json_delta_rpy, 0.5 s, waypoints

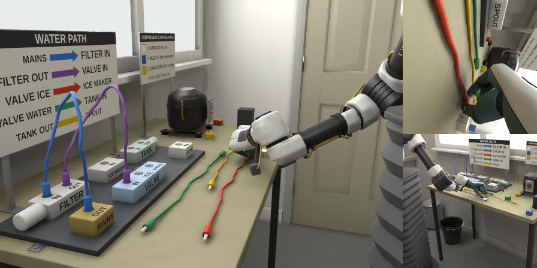R 202 -592 12, -52 -61 -59, 76 -65 0, 1, tips 14 35 124, 16 58 125, 6 44 67, -10 40 59, -21 40 54. Base. Camera 547 388 353, -19 -95 -26, -98 20 0

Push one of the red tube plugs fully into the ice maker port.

{"arm": {"position": {"x": 43.4, "y": 1.2, "z": 32.5}, "rotation": {"roll": 5.7, "pitch": -7.5, "yaw": -1.8}, "grip": 0.00, "thumb": {"thumb_x": 4.2, "thumb_y": 25.4, "thumb_z": -10.2}, "index": {"index_x": 4.6, "index_y": -24.5, "index_z": -10.9}, "middle": {"middle_x": 0.0, "middle_y": 1.1, "middle_z": -4.1}, "ring": {"ring_x": 0.0, "ring_y": 1.1, "ring_z": -2.1}, "little": {"little_x": -0.1, "little_y": 1.2, "little_z": -2.3}}, "base": {"forward": 0.0, "left": -0.1, "turn_left": 0.0}}
